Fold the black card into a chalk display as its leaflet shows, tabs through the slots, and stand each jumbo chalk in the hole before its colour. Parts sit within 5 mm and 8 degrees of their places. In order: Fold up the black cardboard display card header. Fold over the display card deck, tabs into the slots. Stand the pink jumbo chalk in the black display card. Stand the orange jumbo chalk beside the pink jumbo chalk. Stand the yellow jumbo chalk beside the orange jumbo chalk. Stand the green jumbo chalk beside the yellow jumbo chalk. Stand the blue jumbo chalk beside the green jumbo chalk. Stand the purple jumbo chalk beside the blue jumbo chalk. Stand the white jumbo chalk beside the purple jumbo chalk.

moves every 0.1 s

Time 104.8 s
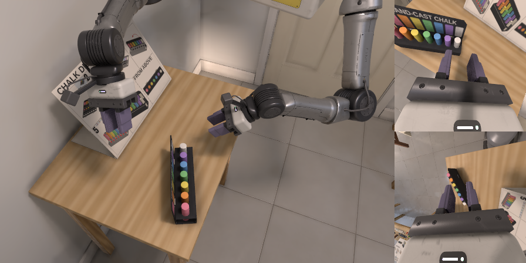C553 R455637356510585448408528529026e463604460 L510676388417556494493500600034e623676412

hold
hold
hold
hold
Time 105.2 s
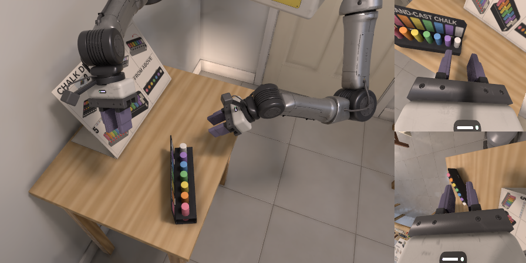C553 R455637356510585448408528529026e463604460 L510676388417556494493500600034e623676412

done
